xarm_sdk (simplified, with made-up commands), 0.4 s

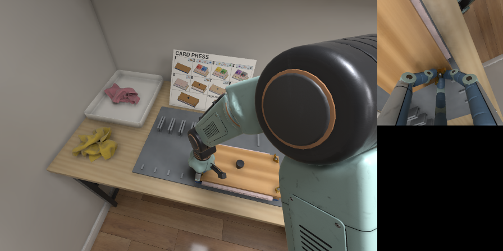R 331 249 78, 2 0 -100, -49 87 -1, 8, tips 0 -15 146, 10 9 145, -6 5 146. Base. Camera 44 228 738, 60 14 -79, 23 -97 0
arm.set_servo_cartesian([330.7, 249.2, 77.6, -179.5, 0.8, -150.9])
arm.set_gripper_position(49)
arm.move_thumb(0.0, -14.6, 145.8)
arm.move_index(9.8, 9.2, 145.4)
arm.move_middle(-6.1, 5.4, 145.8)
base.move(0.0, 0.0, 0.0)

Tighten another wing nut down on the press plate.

arm.set_servo_cartesian([328.1, 246.6, 74.6, -179.6, 0.3, -171.2])
arm.set_gripper_position(0)
arm.move_thumb(0.0, 0.7, 137.8)
arm.move_index(-2.2, -9.9, 134.4)
arm.move_middle(12.5, -6.9, 132.0)
